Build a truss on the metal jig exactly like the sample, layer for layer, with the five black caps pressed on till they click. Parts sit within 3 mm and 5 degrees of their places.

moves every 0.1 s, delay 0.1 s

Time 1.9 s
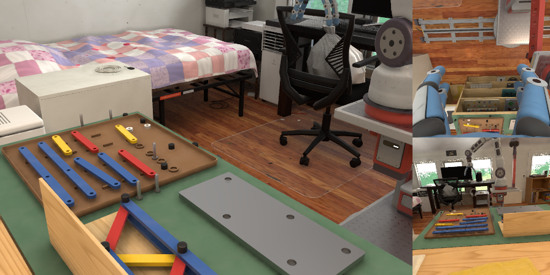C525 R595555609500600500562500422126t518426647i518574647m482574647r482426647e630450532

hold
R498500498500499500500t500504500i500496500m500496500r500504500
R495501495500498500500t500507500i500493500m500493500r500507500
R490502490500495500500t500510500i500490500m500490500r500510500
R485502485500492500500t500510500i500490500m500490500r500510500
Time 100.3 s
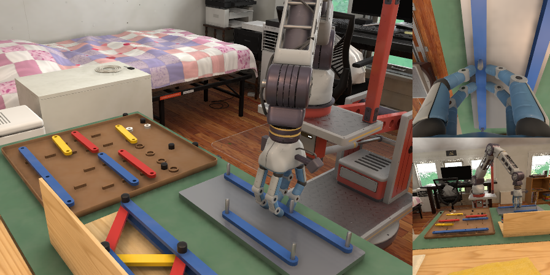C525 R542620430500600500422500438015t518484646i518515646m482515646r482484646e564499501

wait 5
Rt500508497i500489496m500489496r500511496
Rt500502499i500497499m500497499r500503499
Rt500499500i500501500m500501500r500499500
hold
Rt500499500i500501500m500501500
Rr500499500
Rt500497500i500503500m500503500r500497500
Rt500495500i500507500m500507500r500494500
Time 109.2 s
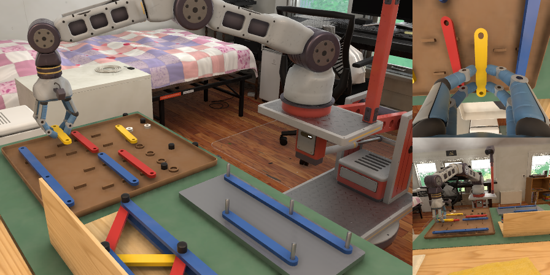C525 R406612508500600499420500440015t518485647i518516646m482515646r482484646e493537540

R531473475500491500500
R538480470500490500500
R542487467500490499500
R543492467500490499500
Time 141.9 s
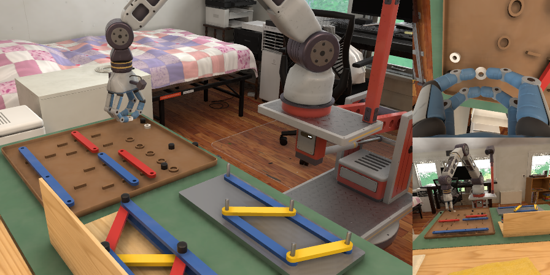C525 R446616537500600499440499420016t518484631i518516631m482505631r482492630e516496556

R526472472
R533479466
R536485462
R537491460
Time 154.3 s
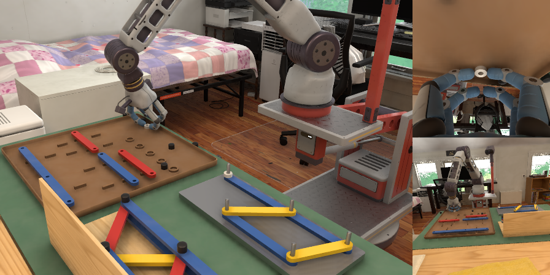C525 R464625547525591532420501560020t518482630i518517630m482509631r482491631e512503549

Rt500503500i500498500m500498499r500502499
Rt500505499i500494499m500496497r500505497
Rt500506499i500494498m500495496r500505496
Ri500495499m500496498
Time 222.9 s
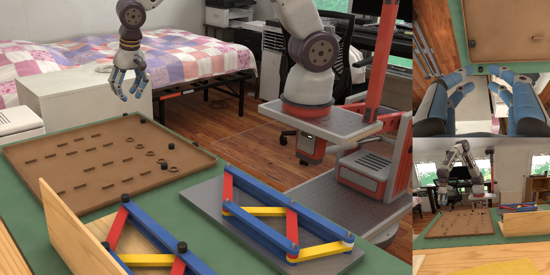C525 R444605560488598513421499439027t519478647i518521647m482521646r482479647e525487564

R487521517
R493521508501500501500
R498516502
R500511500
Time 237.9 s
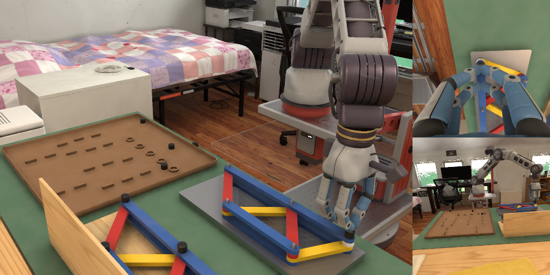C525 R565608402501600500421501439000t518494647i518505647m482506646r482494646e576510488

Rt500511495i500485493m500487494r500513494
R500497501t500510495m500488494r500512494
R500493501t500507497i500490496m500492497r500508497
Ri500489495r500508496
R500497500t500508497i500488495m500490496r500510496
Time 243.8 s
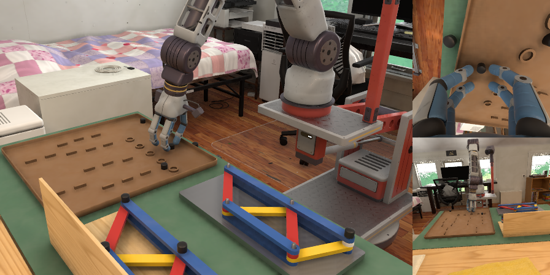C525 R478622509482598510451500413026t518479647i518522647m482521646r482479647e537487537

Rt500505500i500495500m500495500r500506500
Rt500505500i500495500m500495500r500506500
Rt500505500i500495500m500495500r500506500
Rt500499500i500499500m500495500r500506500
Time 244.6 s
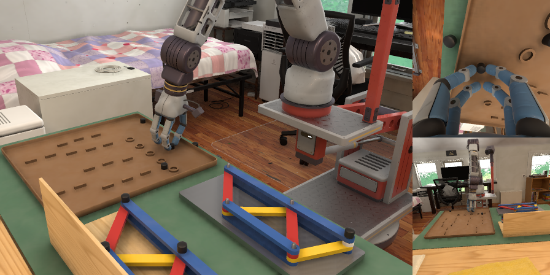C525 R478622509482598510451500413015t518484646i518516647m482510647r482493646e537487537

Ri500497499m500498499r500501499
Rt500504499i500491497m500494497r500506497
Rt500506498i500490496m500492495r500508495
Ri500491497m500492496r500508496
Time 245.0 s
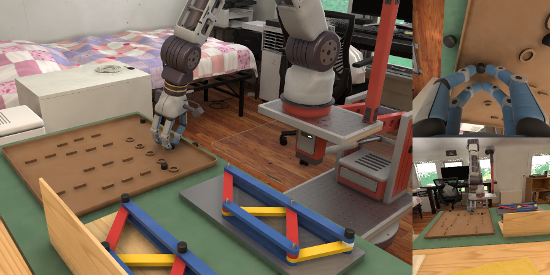C525 R478622509482598510451500413014t518484646i518514647m482507647r482494646e537487537

Rt500506498
Rm500493497
hold
hold
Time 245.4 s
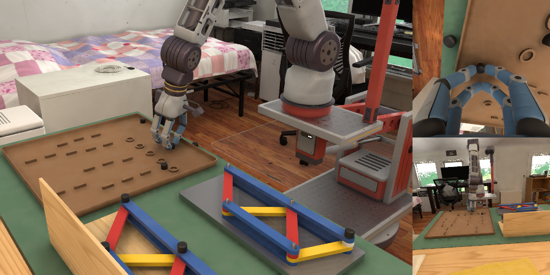C525 R478622509482598510451500413013t518485646i518514646m482507646r482495646e537487537

R500496500t500507497i500490496m500490496r500510496
R500490500t500508497i500489496
R500482499r500510495
R501475497
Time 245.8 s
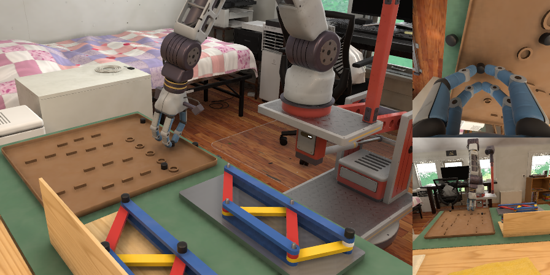C525 R478618509482598510451500413012t518486646i518514646m482507646r482495646e539485539

R504468492
R508464485
R514466474
R518471464
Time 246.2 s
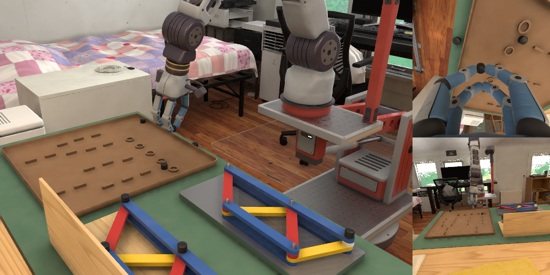C525 R481606504482598510451500413012t518486646i518514646m482507646r482495646e545481541

R522479456
R525485452
R526492451
R527496450
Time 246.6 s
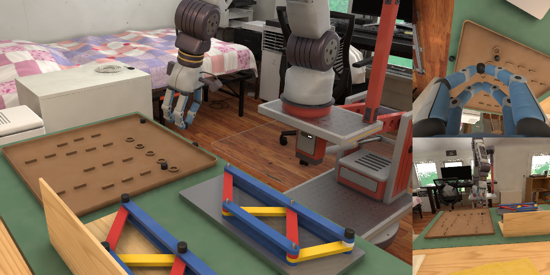C525 R490597486482598510451500413012t518486646i518514646m482507646r482495646e552480536

R527499450
R527499450
R526500450
R526500449
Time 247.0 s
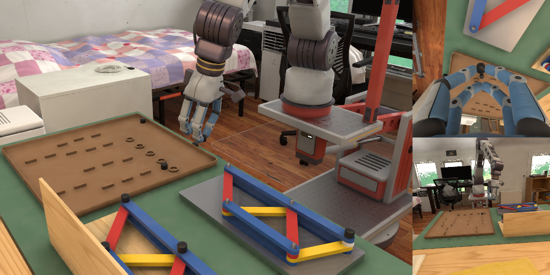C525 R503596462482598511451500413012t518486646i518514646m482507646r482495646e556485523

R526501449
R527501450
R527501450
R527500450
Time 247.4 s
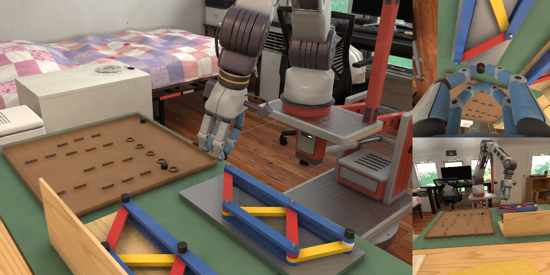C525 R512597443482598511451501413012t518486646i518514646m482507646r482495646e558490513

R526500450
R526500450
R526502450
R527503450
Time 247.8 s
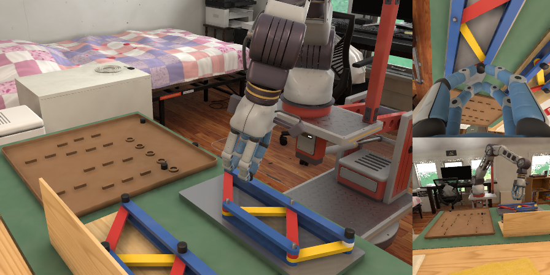C525 R524597419482598511451501413012t518486646i518514646m482507646r482495646e563504497

R526505451
R525506453
R522509459
R518511467499501500500
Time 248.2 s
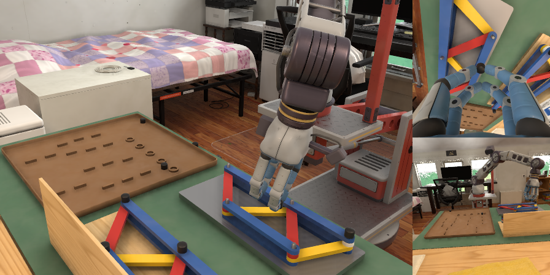C525 R534598401482598511451501413012t518486646i518514646m482507646r482495646e565516486

R512515477
R507517486
R503515494
R501510498
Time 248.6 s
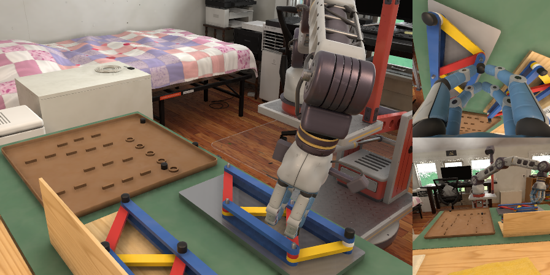C525 R538605393482598511450500413012t518486646i518514646m482507646r482495646e568531478

hold
R500502500
hold
hold
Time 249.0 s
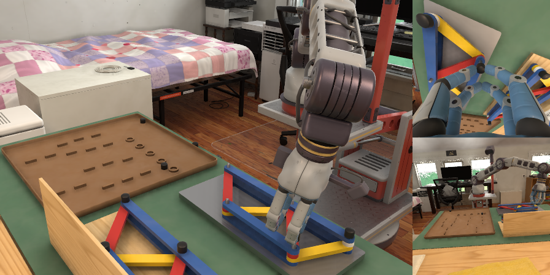C525 R538607393482598510450500413012t518486646i518514646m482507646r482495646e568531478

hold
R499501500
R499502501
R500504501
R500505500
R500506500
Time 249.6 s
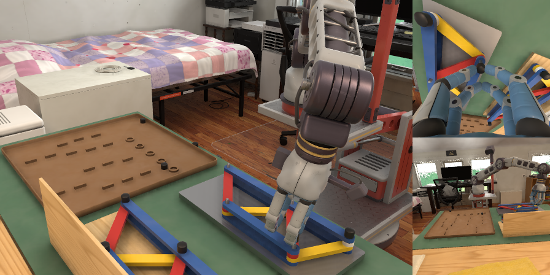C525 R538607393482598510450500413012t518486646i518514646m482507646r482495646e567531478

R500506500
R500506500
R500506500
R500505500
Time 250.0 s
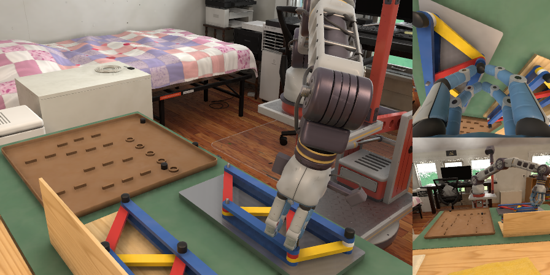C525 R538610393482598510450500413012t518486646i518514646m482507646r482495646e567532477

hold
R500500500
hold
hold
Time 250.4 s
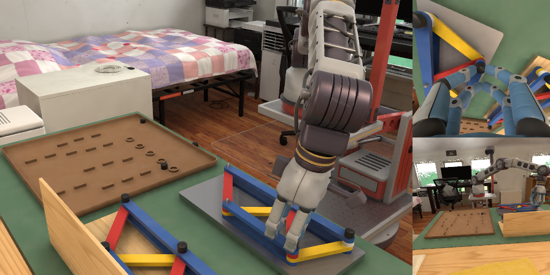C525 R538611393482598510450500413012t518486646i518514646m482507646r482495646e567532477

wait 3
R500500500t500504499i500495499m500495498r500505498
Rt500499500i500499500m500499500r500501500
R500499500i500501500m500501500r500499500
hold
Rt500499499i500501499m500501499r500499499
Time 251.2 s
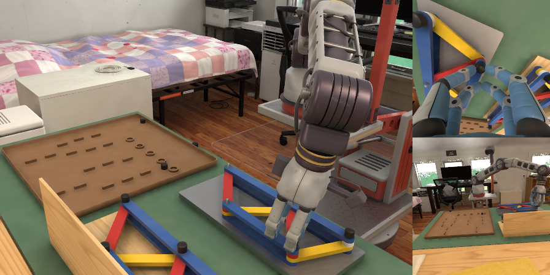C525 R538610393482598510450500413015t518484646i518515647m482508647r482494646e567532477

Rt500499500i500501500m500501500
Rt500496500i500504500m500504500r500496500
hold
Ri500502500m500506500r500493501
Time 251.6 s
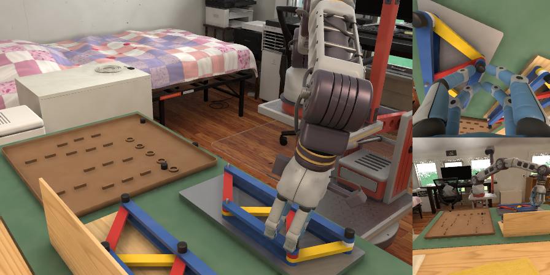C525 R538610393482598510450500413018t518483646i518516647m482510646r482493645e567532477

Rm500507501r500491501
R499499501499500498500t500501501
R499497501497500494500m500504500
R499495501496500491500
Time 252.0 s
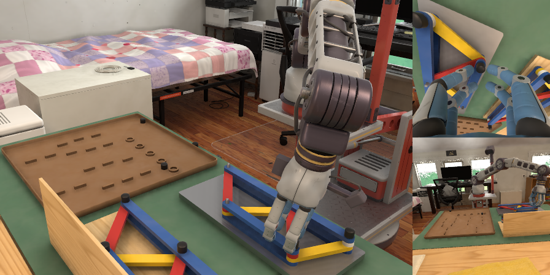C525 R538610393483598510450500413023t518480646i518519647m482517647r482484647e567532478

R499494500495500490500t500501500r500499500
R499494501495500490500
R499496501496500492500
R500498500497500495500
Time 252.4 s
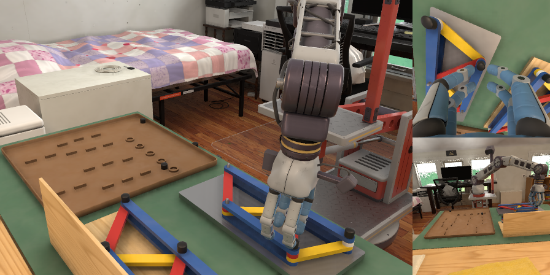C525 R538608393496600503450501413021t518481647i518519647m482518646r482482647e563527481

R500500500
hold
hold
Rt500504500i500496500m500497500r500504500
Rt500506500i500495500m500496500r500505500
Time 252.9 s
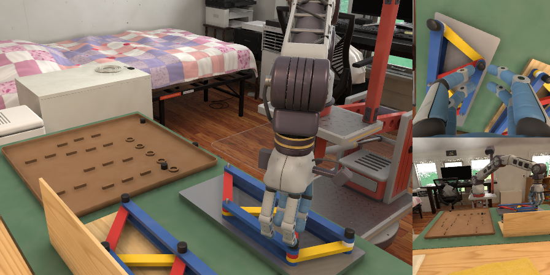C525 R538608393501600500450501413021t518482647i518519647m482519646r482482647e562526482

Ri500495500m500496500r500505500
Rt500506500i500495500m500495500r500506500
Rt500506500i500495500m500495500r500506500
Rt500506500i500495500m500495500r500506500
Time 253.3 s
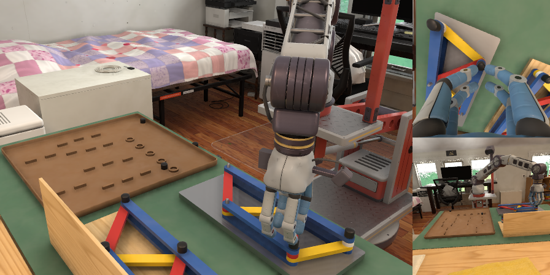C525 R538607393501600500450501413009t518488647i518513647m482514646r482487647e562526482

Rt500506500i500494500m500495500r500506500
Ri500494500m500495500r500505500
R500501500m500495500
R500503500t500503499i500497499m500498500r500503499
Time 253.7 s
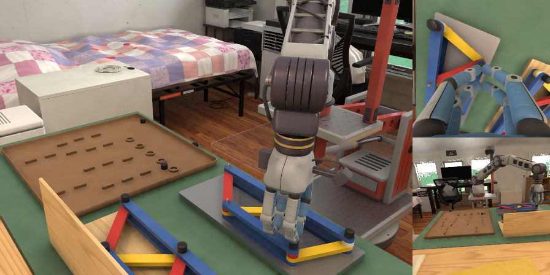C525 R538608393501600500450501413000t518495647i518508647m482509647r482494647e562526482

R500505500t500504498i500494497m500496498r500506497
R501505500t500506497i500492496m500494497r500507496
R501507500t500508496i500489495m500491496r500510495
R500508500
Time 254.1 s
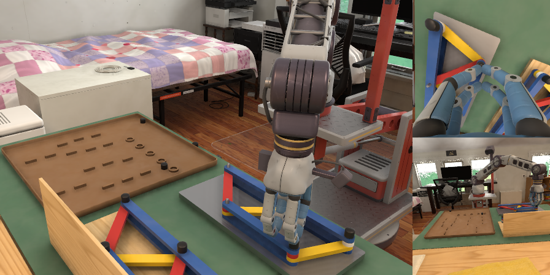C525 R538608393501600500450500413000t518495647i518508647m482508647r482495647e562526482

R500510501
R500512501t500508497
hold
R500501500500500500500
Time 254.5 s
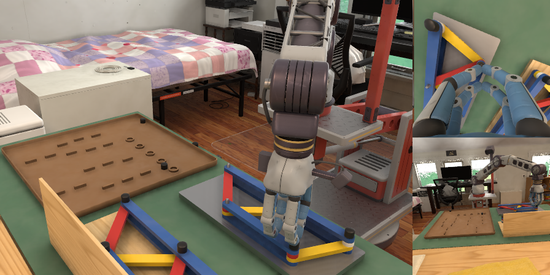C525 R538609393501600499450500413000t518495647i518508647m482507646r482495646e562526482

R500501500501500500500
hold
hold
hold
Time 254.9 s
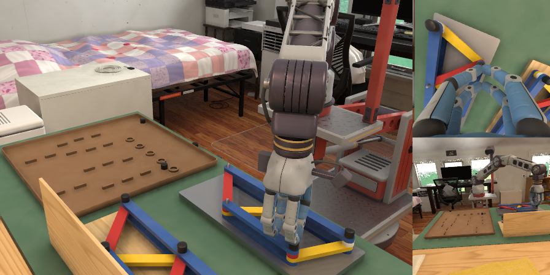C525 R538608393502600500450501413000t518496647i518508647m482507646r482495646e562526482

hold
R500497501501500501500
R500494501
R500494500t500506497i500488495m500491496r500510496
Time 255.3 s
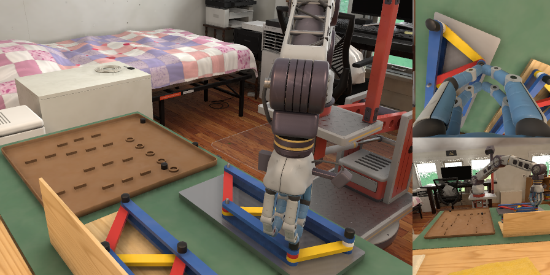C525 R538607393501600501450501413000t518496647i518508647m482507646r482495646e562526482

R500497500t500507496i500487494m500490495r500511495
Rt500508496i500486494m500489495r500512495
Rt500509495i500485493m500487494r500514493
hold
R498498503t500503497i500492496m500493496r500507496
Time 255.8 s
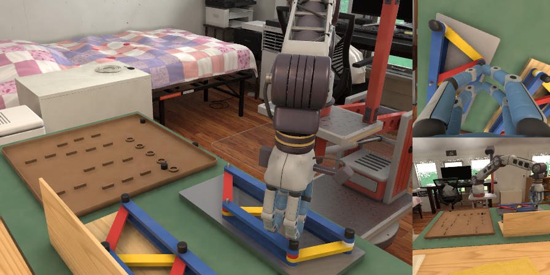C525 R538607393501600501450501413000t518496646i518507647m482507646r482496646e562526482

R495496507t500491500i500505499m500505499r500493499
R490495513500500501500t500483500i500514500m500514500r500483500
R486495519501501501500i500515501m500514501r500483501
R481496527501501502500
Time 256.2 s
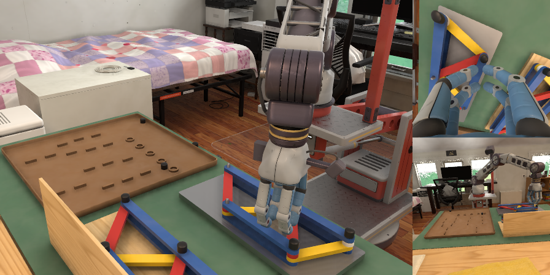C525 R535605398500600501450501413020t518481646i518517646m482517646r482483646e561520485

R476497533501501502500r500495500
R472497539501502502500
R469499543502502502500
R468499545502502503500
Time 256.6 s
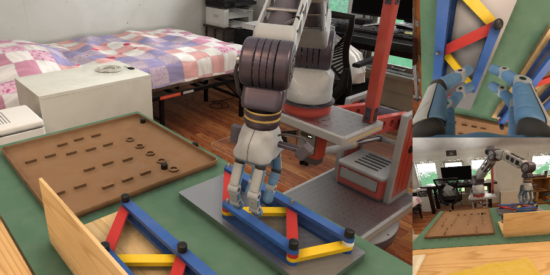C525 R525604412497600502448500415027t518479646i518522647m482521647r482479646e558511492

R467500545502502503500
R467499545502502503500
R467500545502502503500
R468499545502502503500
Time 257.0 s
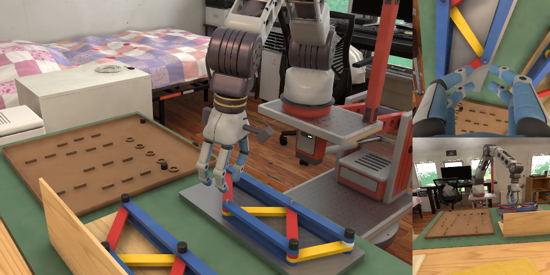C525 R510604433493600505445500416027t518479646i518522647m482521647r482478646e552499505

R468500545502501503500
R468500545502501502500
R468500546502502502500
R467501545502502503500
